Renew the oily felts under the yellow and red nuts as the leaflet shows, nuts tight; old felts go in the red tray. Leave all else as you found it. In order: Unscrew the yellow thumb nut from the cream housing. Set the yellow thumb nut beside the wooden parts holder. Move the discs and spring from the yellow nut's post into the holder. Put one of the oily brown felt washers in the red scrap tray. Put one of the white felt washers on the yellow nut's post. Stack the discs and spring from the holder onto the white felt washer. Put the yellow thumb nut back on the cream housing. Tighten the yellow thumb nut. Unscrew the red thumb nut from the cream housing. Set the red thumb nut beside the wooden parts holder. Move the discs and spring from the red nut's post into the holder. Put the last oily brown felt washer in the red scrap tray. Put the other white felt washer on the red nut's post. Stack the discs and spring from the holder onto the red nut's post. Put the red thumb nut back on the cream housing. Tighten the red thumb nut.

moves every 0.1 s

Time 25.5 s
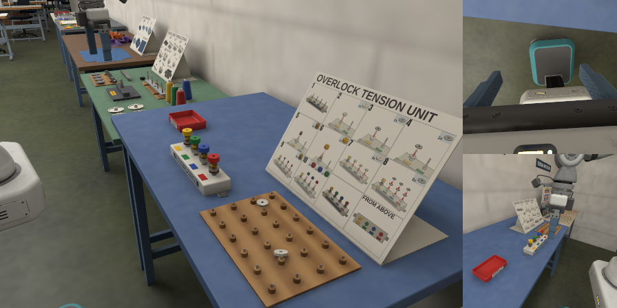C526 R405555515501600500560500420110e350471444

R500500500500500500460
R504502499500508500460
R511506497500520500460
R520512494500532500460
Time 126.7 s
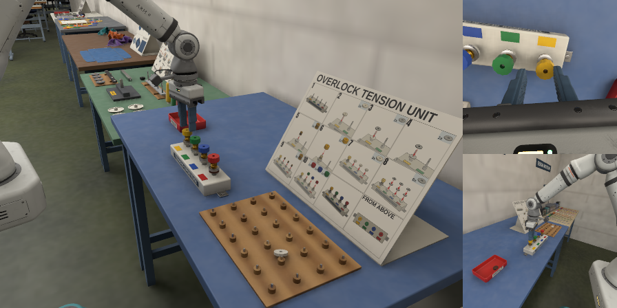C526 R468602494500600500438500579038e399489465

R516488467500507500500
R519492461500509500500
R521495458500509500500
R521496457500508500500
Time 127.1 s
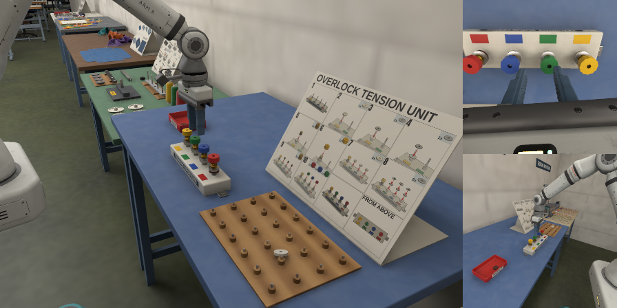C526 R477598477500600501449499586038e401488458

R521498457499508500500
R520500458499509500500
R518501462500509500500
R515503468500509500500
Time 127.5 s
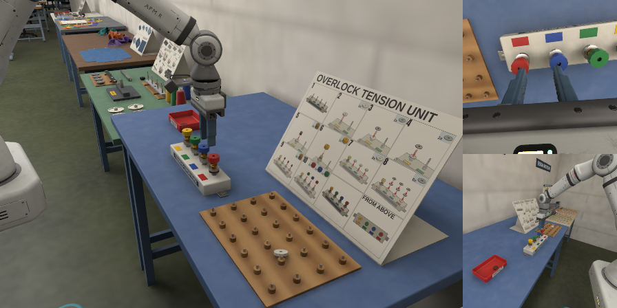C526 R484598462500600501459499591038e406490450

R511505477499507500500
R508507485499505500500
R504507493500503499500
R501505498
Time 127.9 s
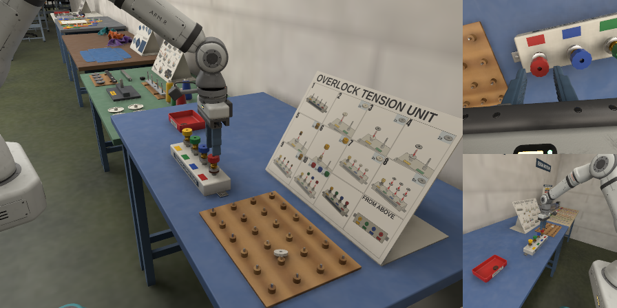C526 R488601454500600500467500594038e409493448

hold
hold
hold
R500506500
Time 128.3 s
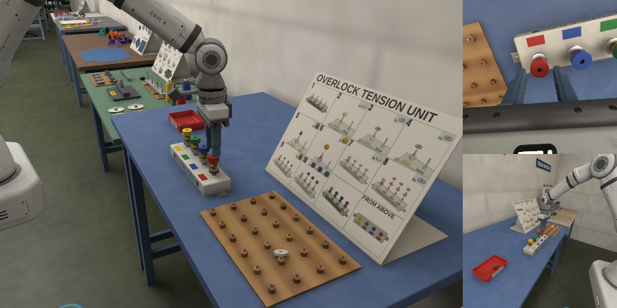C526 R488602455500600500467500594038e409493448

R500513500
R500516499
R500515499
R500509500
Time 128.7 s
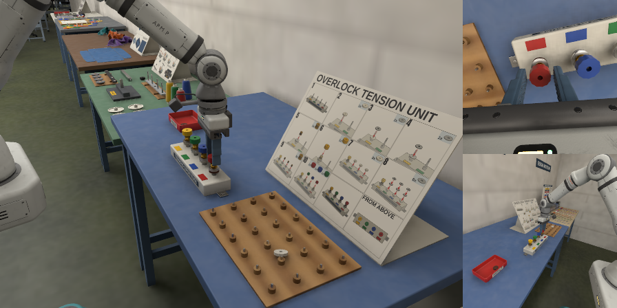C526 R488608454500600500467500594038e412495448

R500504500
hold
hold
R500500500500500500463
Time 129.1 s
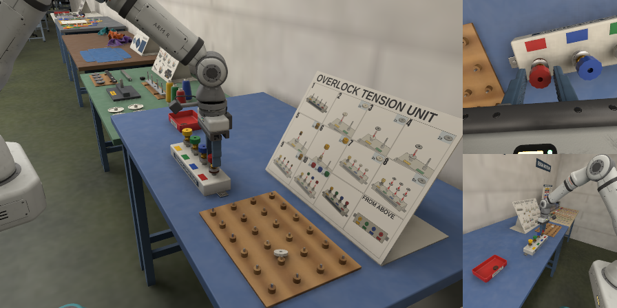C526 R488609454500600500467500594038e413495448

hold
hold
hold
hold
hold
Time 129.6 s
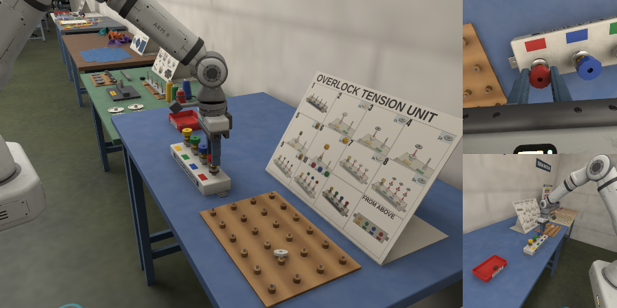C526 R488609454500600500467500594028e413495448

R500500500500477500500
R500500500500454500500
R500500500500446500500
R500500500500445500500
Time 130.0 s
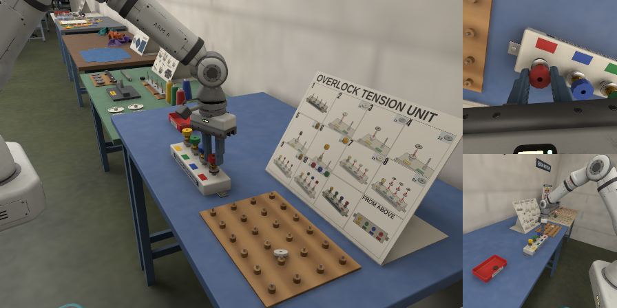C526 R488609454500600500423500564028e413495448

R500500500500445500500
R500500500501445500500
R500500500501445500500
R500500500501445501500
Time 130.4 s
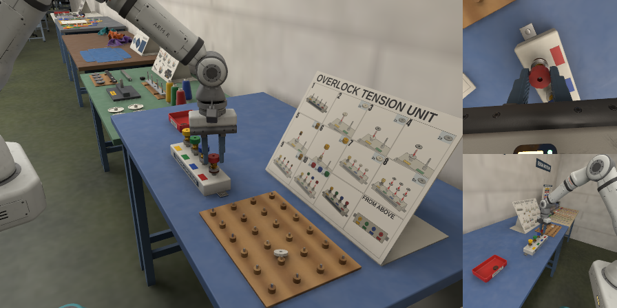C526 R488609454500600500403500476028e413495448

R500500500500445501500
R500500500500445500500
R500500500500445500500
R500500500500445501500
